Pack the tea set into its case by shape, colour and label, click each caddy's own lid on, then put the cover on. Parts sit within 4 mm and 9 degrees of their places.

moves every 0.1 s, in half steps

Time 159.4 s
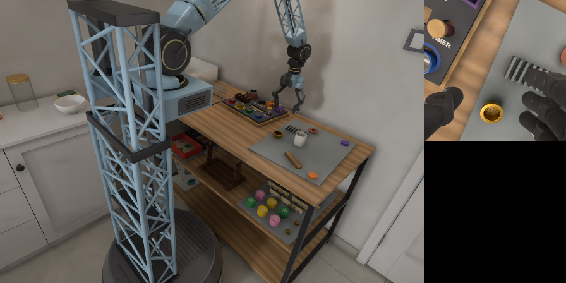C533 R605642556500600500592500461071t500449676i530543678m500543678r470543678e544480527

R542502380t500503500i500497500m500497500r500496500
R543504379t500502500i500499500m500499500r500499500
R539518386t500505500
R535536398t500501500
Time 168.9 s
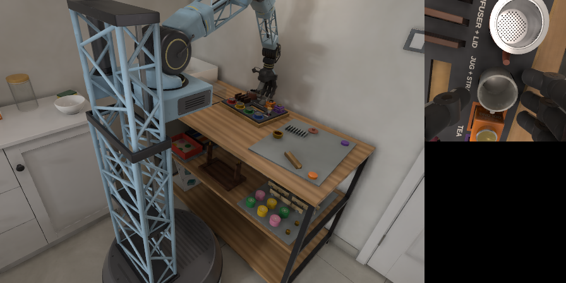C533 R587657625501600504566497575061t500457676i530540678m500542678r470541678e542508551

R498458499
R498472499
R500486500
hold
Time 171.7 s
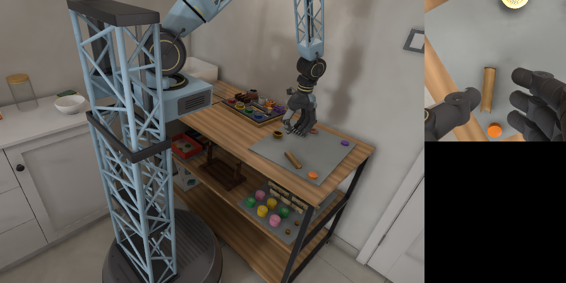C533 R599643496500600501594500533035t500470676i530528678m500528678r470528678e553467484

R506586410497512500500
R507594440498510499500
R502584467
R500564487
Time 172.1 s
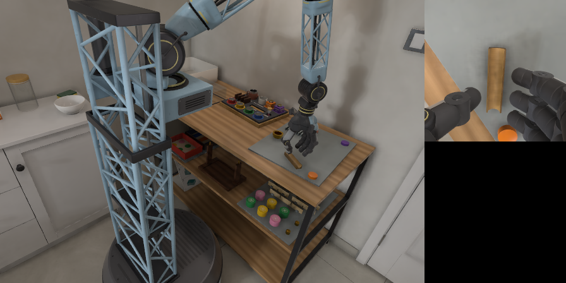C533 R600660485500600500596500528035t500470676i530528678m500528678r470528678e565480478

R500534497
hold
R500498500500500500500
hold
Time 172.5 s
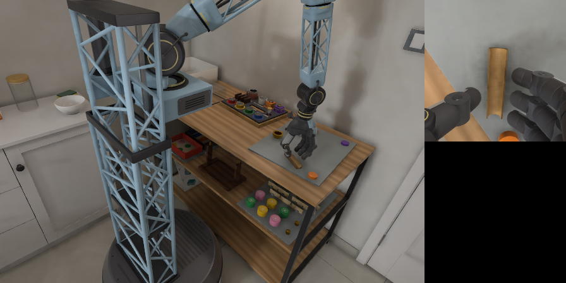C533 R600663485500600500596500528035t500470676i530528678m500528678r470528678e567483478

hold
R500514503
R499528504
R499534504
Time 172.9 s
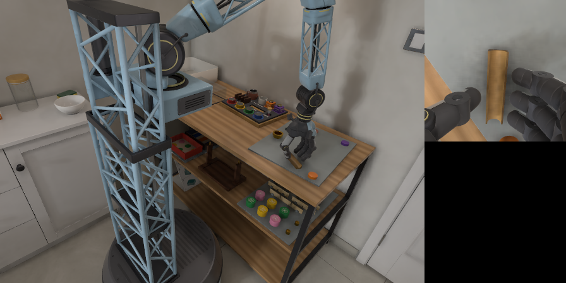C533 R600666485500600500596500528035t500470676i530528678m500528678r470528678e568485478

R499530502
R498518499
hold
R500500500
hold
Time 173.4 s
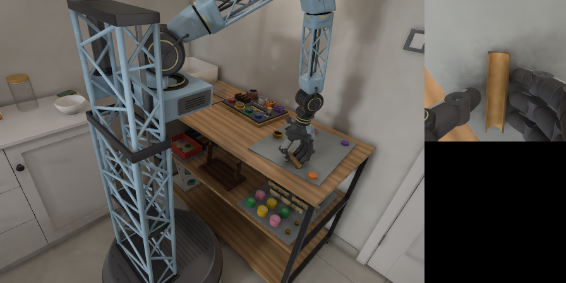C533 R600669485500600500596500528035t500470676i530528678m500528678r470528678e571489479

hold
Rt500503500i500496500m500497500r500497500
Rt500505500i500494500m500495500r500496500
Rr500496500
Rt500505500i500494500m500495500r500496500
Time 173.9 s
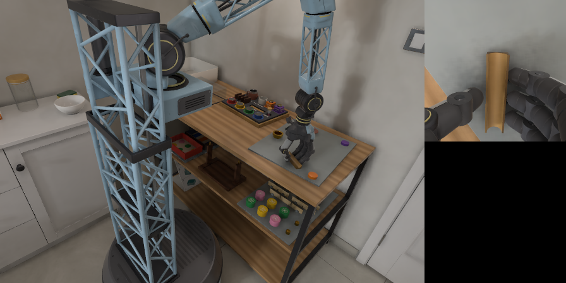C533 R600669485500600500596500528027t500474676i530523678m500524678r470524678e571489479

Rt500505500i500494499m500496500r500496500
Rt500499500i500494499m500496500r500496500
Rt500501500i500499500m500501500r500499500
Rt500504498i500498499m500499499
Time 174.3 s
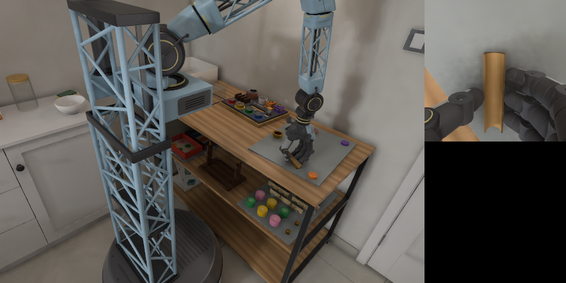C533 R600669485500600500596500528024t500474676i530520678m500521678r470522678e571489479

Rt500508497i500498499m500498499r500499499
Rr500498499
R500484503t500506498i500497499
R499458504r500497499
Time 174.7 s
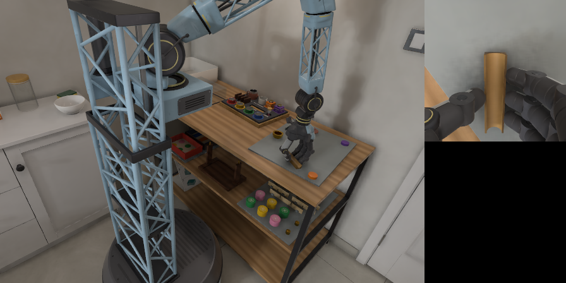C533 R600669485500600500596500528022t500476675i530521678m500522678r470523678e570488479

R496428520500498500500t500505499
R492404543500496500500
R489402575500492500500
R482418601499490502500
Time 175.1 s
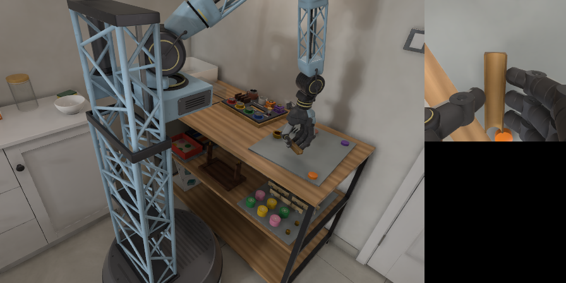C533 R598652493501600500595499530023t500476676i530520678m500522678r470523678e560474483

R480446619499490502500
R478468631500488500500
R477484635500488500500
R477494635502488501500e478506576
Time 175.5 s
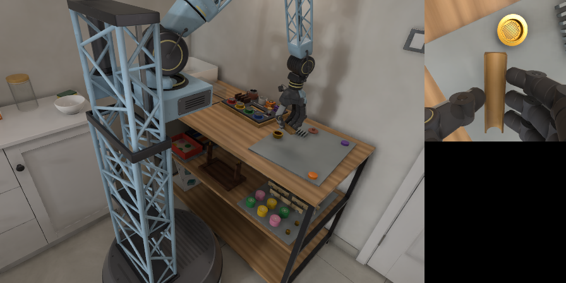C533 R593644518500600500593500537023t500476676i530520678m500522678r470523678e550469499

R477500635502488501500e479512574
R477500635500486500500e479516574
R474500635500486500500e475518576
R475498637500486500500
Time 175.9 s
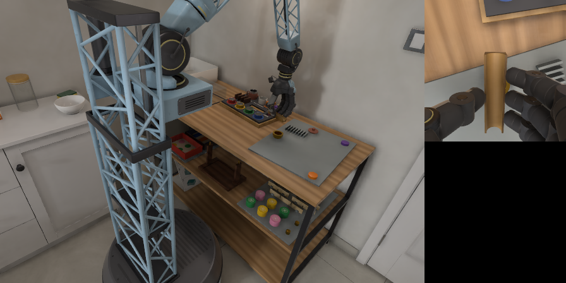C533 R588644545500600500589500546023t500476676i530520678m500522678r470523678e545472514

R477500635502488501500
R478500634503488500500
R477500635501488498500
R475500634501488498500
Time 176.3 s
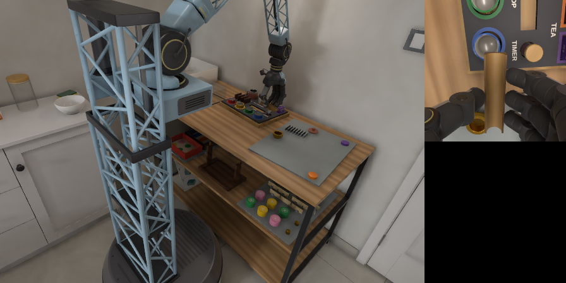C533 R583644571500600500585500553023t500476676i530520678m500522678r470523678e540477528

R475506634501488498500
R478518631503490500500
R481542615502490501500
R483568588500492500500
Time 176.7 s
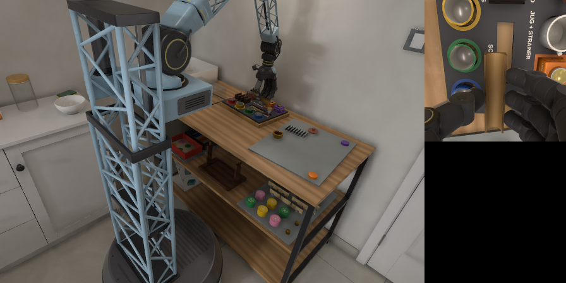C533 R578647597500600500581500559023t500476676i530520678m500522678r470523678e536487542

R490578552501494498500
R495568525
R500544506
hold
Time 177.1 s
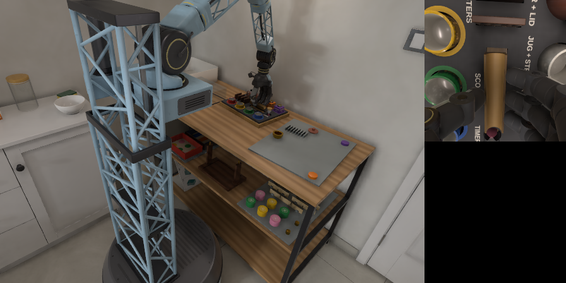C533 R577661605500600500579500561023t500476676i530520678m500522678r470523678e537498550

R500504500
R498500499500500500500
hold
R501500498
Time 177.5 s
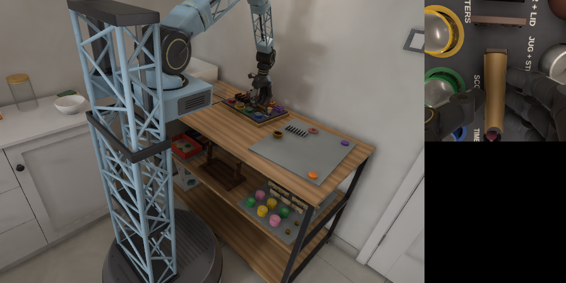C533 R577661605500600500579500561023t500476676i530520678m500522678r470523678e537499550

hold
hold
hold
hold
R501498498
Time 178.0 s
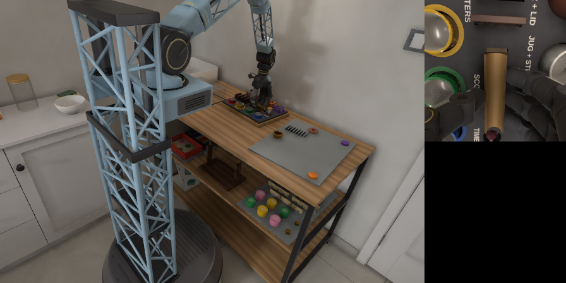C533 R577661604500600500579500561023t500476676i530520678m500522678r470523678e537499550

hold
hold
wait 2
R499504502497502500500
R499510502497506500500
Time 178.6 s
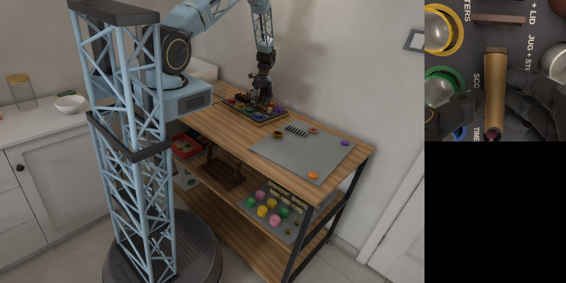C533 R577661604500600500579500561023t500476676i530520678m500522678r470523678e537499550

R497514503497506500500
R500512500
R501510498
R501510498
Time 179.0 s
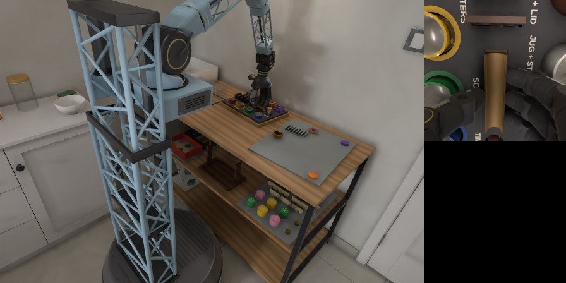C533 R577664605500600498581501559023t500476676i530520678m500522678r470523678e537501552

R500510500
hold
R498498499
hold
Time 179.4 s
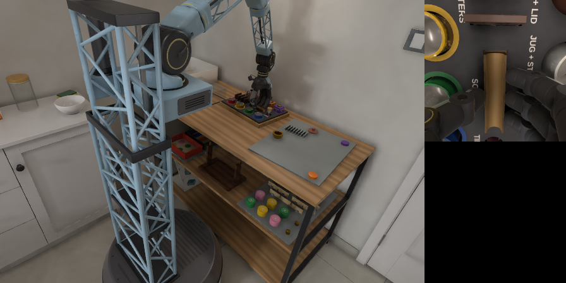C533 R577665605500600499581501559023t500476676i530520678m500522678r470523678e537502552

R500500500
hold
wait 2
Rt500503499i500498499r500498499
Rt500501500i500499500m500499500r500499500
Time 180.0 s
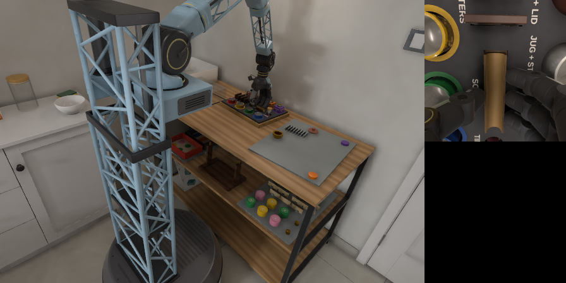C533 R577665605500600498581501559023t500476676i530520678m500522678r470523678e537502552

Rt500499500i500501500m500501500r500501500
hold
Rt500499500i500502500m500502500r500502500
Rt500499500m500502500
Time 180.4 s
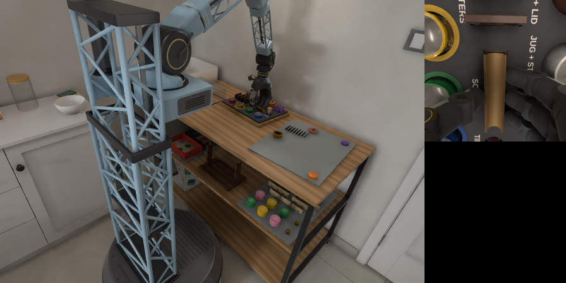C533 R577665605500600498581501559025t500474676i530521678m500523678r470524678e537502552

Rt500496500i500504500m500503500r500503500
hold
Rt500498500r500501500
Ri500501500
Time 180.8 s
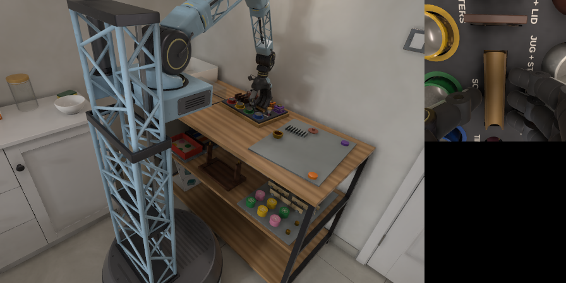C533 R577665605500600498581501559031t500471676i530525678m500526678r470526678e537502552

R500492500
R500478500
R500460500i500502500m500501500
R500446500
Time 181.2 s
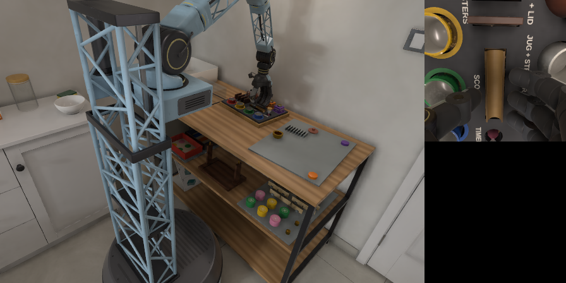C533 R577659605500600499581501559032t500471676i530525678m500526678r470526678e536499551

R500442500i500502500r500501500
R500452500
R500468500
R500484500
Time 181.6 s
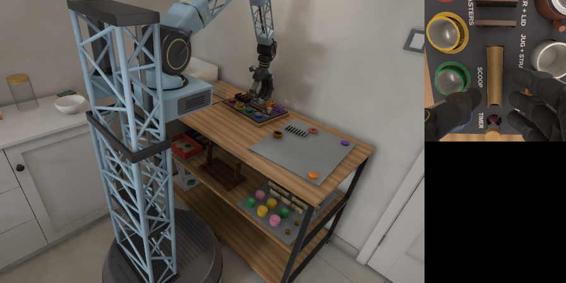C533 R577651605500600499581501559032t500471676i530527678m500527678r470527678e534492548

hold
hold
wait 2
R505488475t500499500i500501500m500501500
R512480449t500495500i500504500m500505500r500504500
